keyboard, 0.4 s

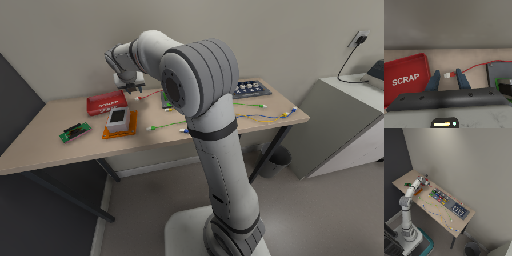R -273 348 600, -17 83 53, 95 1 30, 39. Base. Head -10 45. Camera 400, 0 71 71, 100 0 0

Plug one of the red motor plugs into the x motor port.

> r19 k7 e7 j4 x2
